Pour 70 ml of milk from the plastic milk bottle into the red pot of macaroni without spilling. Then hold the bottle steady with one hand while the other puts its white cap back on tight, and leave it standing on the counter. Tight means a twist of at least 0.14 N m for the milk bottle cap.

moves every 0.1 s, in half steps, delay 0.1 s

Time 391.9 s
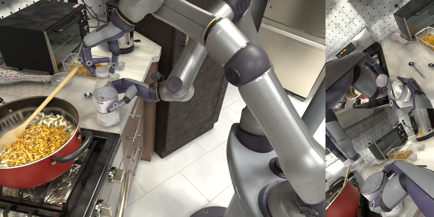C539 R458621404418535455452500587069t517509637i527596638m506594638r484594633 L459589405498600498600502503037t517476637i525422638m505422638r489469588

Lt500499500i500501500m500499500
Lt500494499i500503500m500501500r500501498
Lt501490498i500505499m500502499r500502495
Lm500504499
Li500505499m500505499r500501495
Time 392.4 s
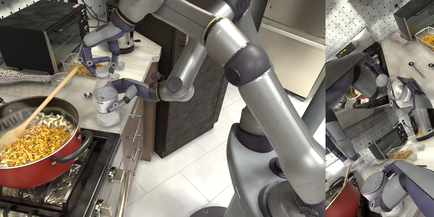C539 R458621404418535455452500587069t517509637i527596638m505594638r484594633 L459589405498600498600502503035t517474637i525422638m505422638r489471584

Lr500501495
Lt500492499m500504499r500501495
Lr500501495
Lr500501495
Lr500501495
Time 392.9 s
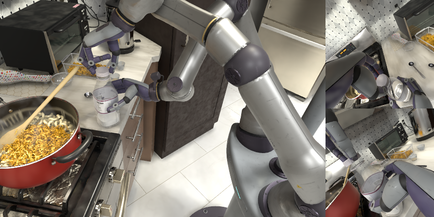C539 R458621404418535455452500587069t517509637i527596638m506594638r484594633 L459589405498600498600502503035t517475637i525423638m505423638r489472576

L500502500r500500495
L500504500
L500504500
L500506500
L500504500500508500500
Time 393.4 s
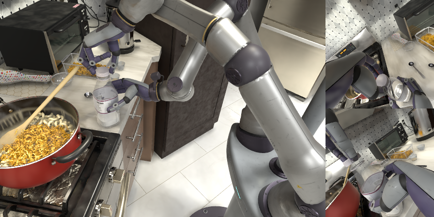C539 R459621404418535455452500587069t517509637i527596638m505594638r484594633 L459590405497600498600503503035t516475637i525423638m505423638r489472571

L500504500500516500500
L500504500500518500500
L500502500500518498500
L500502500500518498500
L498504500500518500500
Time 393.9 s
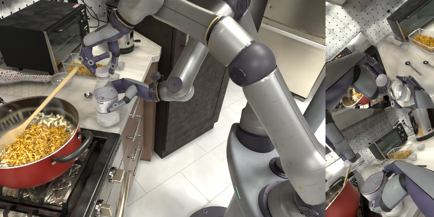C539 R458621404418535455452500587069t517509637i527596638m506594638r484594633 L459589405497600498599502487035t516475637i525423638m506423638r489472571

L500504500500518500500
L500502500500518500500
L500502500500518500500
Rt499502500 L500504500500520500500
L500502500500520500500
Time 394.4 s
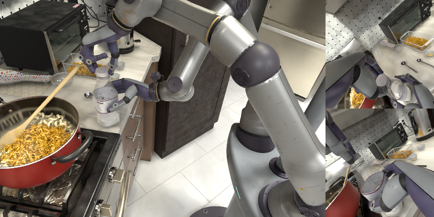C539 R459621404418535455452500588069t517509637i527596638m505594638r484594633 L459590405496600498595503470035t517475637i525423638m506423638r489472571

L500502500500518498500
Rt500502500 L500502500500518498500
L500504500500518500500
L500502500502518500500
L500502500500518500500
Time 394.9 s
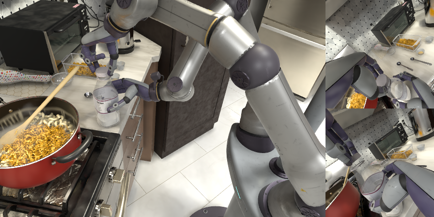C539 R459621404418535455452500588069t517509637i527596638m505594638r484594633 L459590405497600499589502454035t517475637i525423638m506423638r489472571

L500502500500518500500
L500502500500520500500
L498502498500518500500
L500502500500518500500
L500504500500518500500
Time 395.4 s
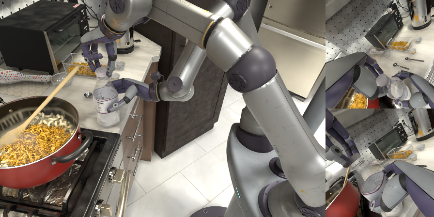C539 R459621404418535455452500588069t517509637i527596638m506594638r484594633 L459590404496600499580502439035t517475637i525423638m505423638r489472571

L500504500500518500500
L500502500500518498500
L500502500500518498500
hold
L500502500500504500500
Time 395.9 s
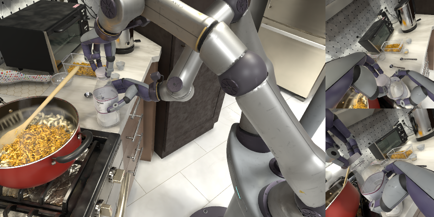C539 R459621404418535455452500588069t517509637i527596638m506594638r484594633 L459590404497600500570502428035t517475637i525423638m505423638r489472571

hold
hold
Lt500490498i500506499m500505498
Lt501484496i499508498m500507497
L500502502498498502500i499509498m500508497
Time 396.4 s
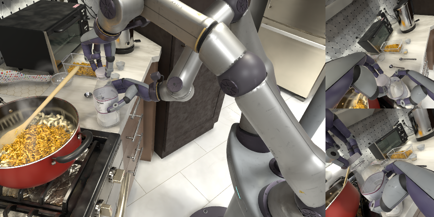C539 R459621404418535455452500588069t517509637i527596638m506594638r484594633 L459590404497600500569502428035t517474637i525423638m506423638r489472571

L502502502498494502500r500500499
L502500502496490502500
L500502502496484502500
L500502502498482502500
L500502502498486502500
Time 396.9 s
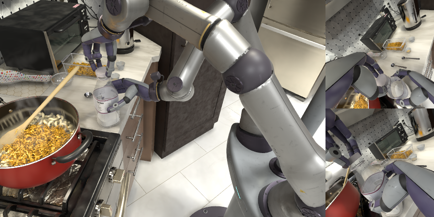C539 R459621404418535455452500587069t516509637i527596638m506594638r484594633 L459590405495600497577502436034t516474637i525423638m505423637r489472570

L500502502498492500500
L500500500500494500500
L498502500500494500500
L500502500500494500500
L500502502500492500500
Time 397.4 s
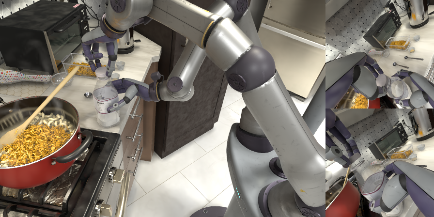C539 R459621404418535454451500587069t516509637i527596638m505594638r484594633 L459590405495600496581502441034t516474637i525423638m506423637r489472570

L500502500498488500500
Rt501502500 L500502502498484500500
L500502500500482500500
L498502500500482498500
hold
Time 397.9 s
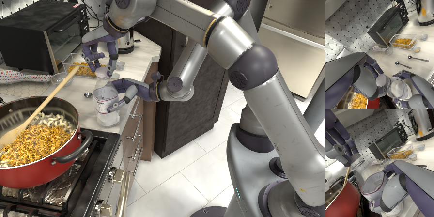C539 R459621404418535454451500587070t517509637i527596638m506594638r484594633 L459590405496600495588501453034t515474637i525423638m505423637r489472570

L500502502498496500500
Lt503484496
Rm500499500
hold
Rt500501500 L500502500500508500500
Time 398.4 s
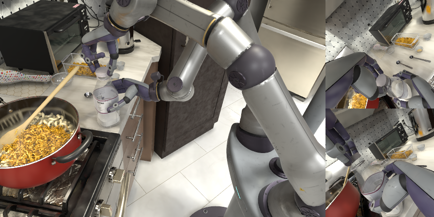C539 R459621404418535455451500587070t517509637i527596638m505595638r484594633 L459590405497600494589500454034t516474636i525423638m505423637r489472570

L502504500502516502500
L502502500502518502500
L502502500500518500500
Rt500502500 L500502500500516500500
L500502500502514500500
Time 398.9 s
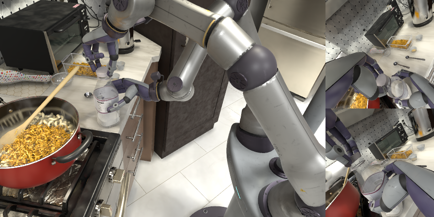C539 R459621404418535455452500588070t517509637i527596638m506595638r484594633 L459590405495600495581501441034t518474636i525423638m506424637r489472570

hold
L500502500500502500500
hold
hold
Rt500501500 L500502500500502500500
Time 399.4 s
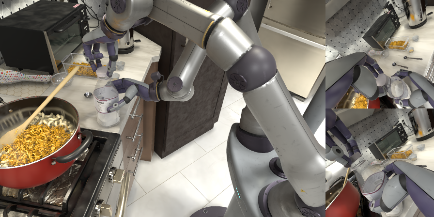C539 R459621404418535455452500588070t517509637i527596638m505595638r484594633 L460590405495600496579502439034t518474636i525423638m506424637r489472570

L500504500500504500500
L500504500498506500500
L500502500498508500500
L500502500500506500500
Lt500485497
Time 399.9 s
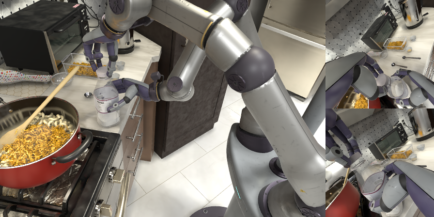C539 R459621404418535455452500588070t517509637i527596638m506595638r484594633 L460590405494600496576502435034t518474636i525423638m505424637r489472570

hold
hold
L500504500500502500500
L500504500500504500500
L500502500500506500500
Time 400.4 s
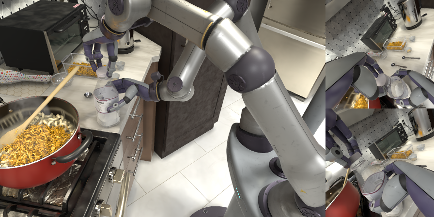C539 R459621404418535455452500588070t517509637i527596638m506595638r484594633 L460590405494600496575502434034t518474636i525423638m505424637r489472570

L500502500500508500500
L500504500500506500500
hold
Lt499485497
L500502500
